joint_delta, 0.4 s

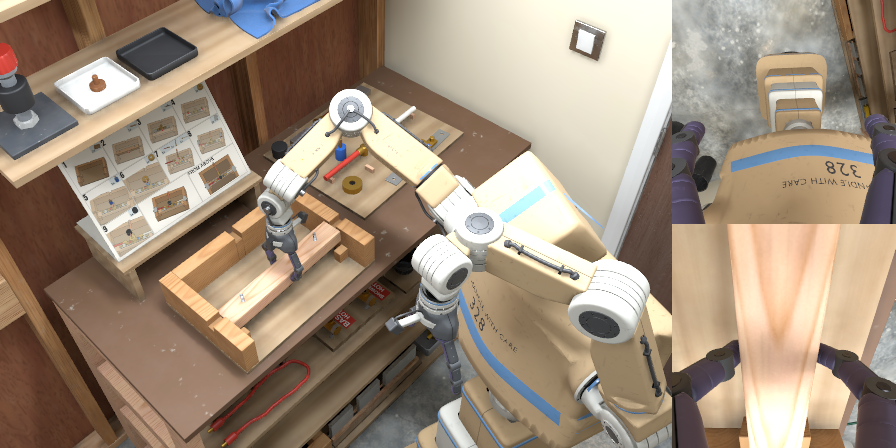R joints -35 127 15 101 -54 24 14, 364 -485 81, 4 4 -100, -37 93 2, 51, tips 0 -38 145, 0 29 146. L joints 170 -11 -124 76 -66 86 -100, 281 44 395, 0 0 -100, 0 -100 0, 126, tips 0 75 146, 0 -74 147. Torso joints 487. Base. Camera 674 590 1446, -26 -62 -74, -90 43 -4

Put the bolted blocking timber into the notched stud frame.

R494498500501505493501485t500536488i500451474 B500500500
